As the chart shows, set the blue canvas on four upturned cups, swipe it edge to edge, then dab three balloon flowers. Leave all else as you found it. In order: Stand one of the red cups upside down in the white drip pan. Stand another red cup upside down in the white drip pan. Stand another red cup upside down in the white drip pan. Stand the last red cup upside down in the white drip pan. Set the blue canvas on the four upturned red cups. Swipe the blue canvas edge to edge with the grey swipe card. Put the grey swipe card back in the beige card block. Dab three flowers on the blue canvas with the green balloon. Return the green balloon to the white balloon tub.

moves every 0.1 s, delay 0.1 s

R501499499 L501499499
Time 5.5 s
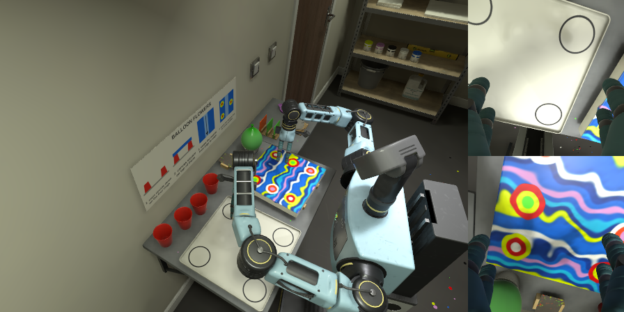C546 R557736485500600500473500404112t519434631i519566631m481566631r481434631e631700489 L507728407500600500527500596112t519566631i519434631m481434631r481566631e515683331

B502502494
B506508480
L500500498 B511516462
B516522447
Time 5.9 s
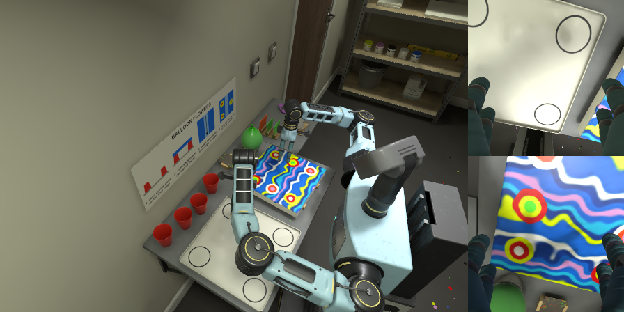C546 R560737486500600500470500405112t519434631i519566631m481566631r481434631e632700487 L508727409500600500530500595112t519566631i519434631m481434631r481566631e513683332

B520525438
B520526438
B517523445
B513517459
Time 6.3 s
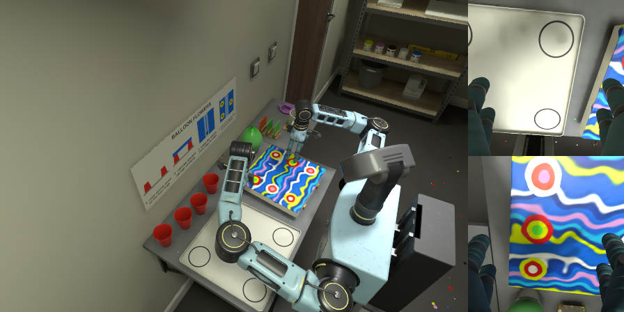C546 R570736485500600500454500411112t519434631i519566631m481566631r481434631e643700475 L506728419500600500546500589112t519566631i519434631m481434631r481566631e500683342

B507509477
hold
hold
hold
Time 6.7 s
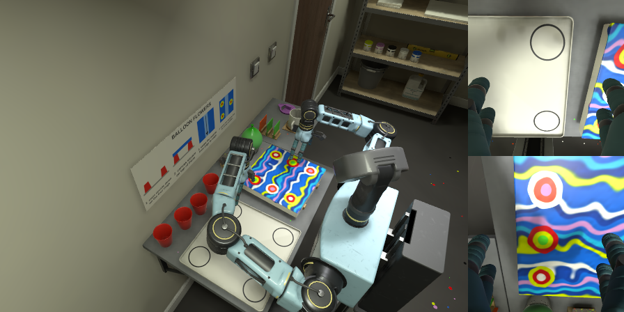C546 R575736485500600500449500414112t519434631i519566631m481566631r481434631e647700468 L506728422500600500551500586112t519566631i519434631m481434631r481566631e494683347

hold
hold
R495500506503501503500t500507500i500493500m500493500r500507500 L493501497502504500500t500493500i500507500m500507500r500493500
R490502515507503508500t500512500i500488500m500488500r500512500 L487503495503509501500t500488500i500512500m500512500r500488500
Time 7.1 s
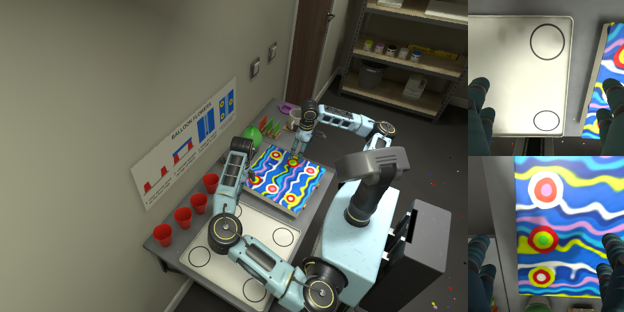C546 R575736485500600500449500414112t519434631i519565631m481565631r481435631e647700469 L506728422500600500551500586112t519566631i519434631m481434631r481566631e494683347

R481503531514505516500t500511500i500489500m500489500r500511500 L473507492506518503500t500488500i500512500m500512500r500488500
R471502546521507523500t500511499i500489499m500489499r500511499 L461511489509526504500t500489500i500511500m500511500r500489500
R463498558528507529500t500511500i500489500m500489500r500511500 L449514486512533505500t500497501i500505501m500505501r500495501
R459492565534505533500t500511500i500489500m500489500r500511500 L443516485513538505500t500487501i500519501m500519501r500481501
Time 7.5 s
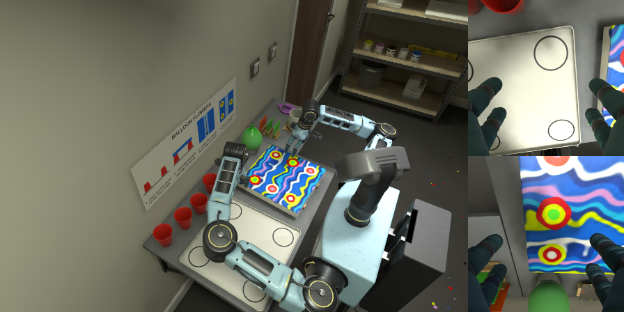C546 R568738496484598515444503417085t519450631i519551631m481551631r481449631e648701468 L498730420498600507567496574087t519551631i519448631m481448631r481552631e491685342

R458483565538502535500t500501500i500499500m500499500r500501500 L440517484514540505500t500498500i500503500m500503500r500496500
R457474561541499536500t500508500i500488500m500488500r500511500 L439517484514540506500t500488499i500518499m500518499r500482499
R456464551544494536500t500505500i500496500m500496500r500504500 L439517484514540506500t500504499i500495499m500495499r500505499
R455456538546489535500i500496500m500496500r500504500 L438518484514540506500t500504499i500494499m500494499
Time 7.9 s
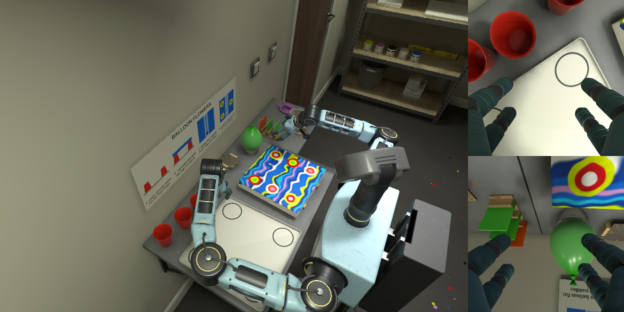C546 R553733517452573549439512422067t519459631i519542632m481542632r481458632e651705466 L479736416499597522592492538065t519542632i519461632m481461632r481539632e485690329

R453451518547484533500t500505499i500493499m500493499r500507499 L439518484514540506500
R452450498547479530500t500513498i500479497m500479497r500521497 L440517484514539506500r500505499
R452452476546474527500t500499500i500500499m500500499r500501500e491536495 L448515486513535505500
R452457457545471523500i500506500m500506500 L457512488511528505500
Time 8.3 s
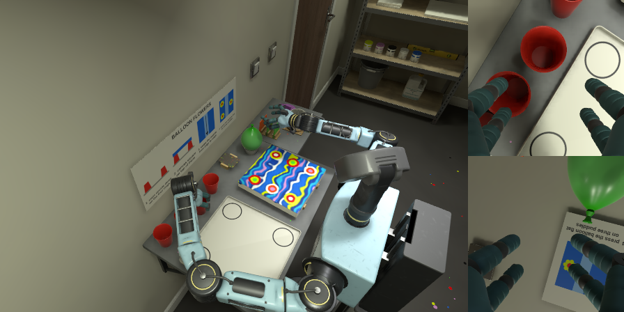C546 R538717525426522564443530423045t519469630i519529630m481529630r481470630e651709464 L460741412507593535600495495079t519548631i519453631m481453631r481547631e483697321

R454465441543469519500r500490501 L472508492507519504500
R456472430540469516500 L484504495504511503500
R460480422538469513500
R464486418535469510500
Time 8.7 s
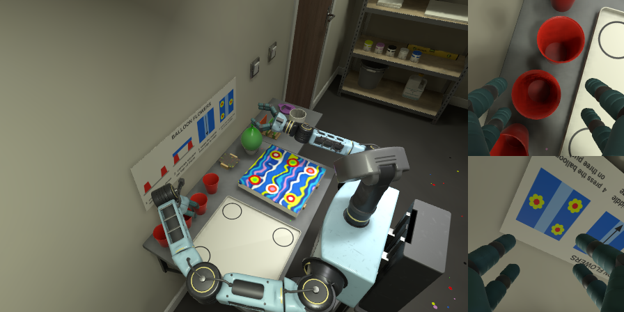C546 R524705508409481537459554427061t519461631i519538631m481538631r481462631e646726461 L451744410511591541596500474079t519548631i519452631m481452631r481548631e483700321

R469493415534470508500
R474499413532470507500
R480506413531470505500
R484511413530469504500
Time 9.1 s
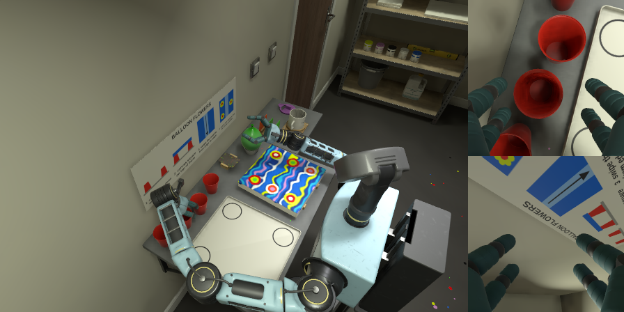C546 R514703481406466498474576440061t519461631i519539631m481539631r481461631e637739457 L450744409511591541596500473079t519548631i519452631m481452631r481548631e483700321

R489517414530469502500
R492522415529469501500
R497528417529469500500
R500533419530469499500
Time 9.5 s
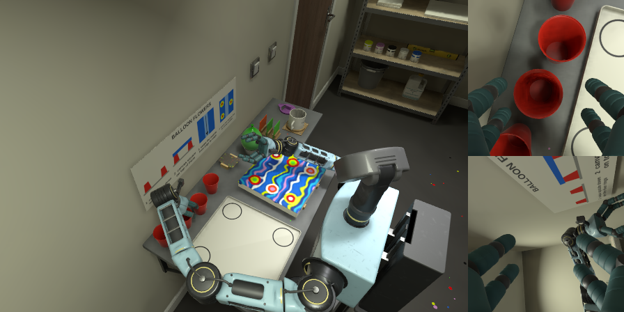C546 R510708453414471459488591460061t519461631i519539631m481539631r481461631e631741457 L450744410511591541596500473079t519548631i519452631m481452631r481548631e483700321

R505536424530470498500
R507537431528472498500
R508533445523476497500
R507525460518482498500
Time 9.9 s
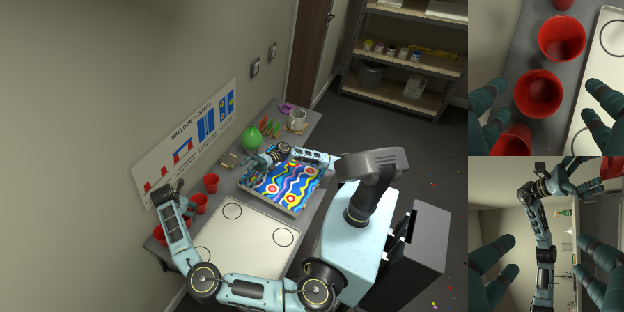C546 R511720430431489428497599487061t519461631i519539631m481539631r481461631e625740461 L450744410511591541596500473079t519548631i519452631m481452631r481548631e483700321

R505515476511489498500e489493508
R504508488506494499500
hold
hold
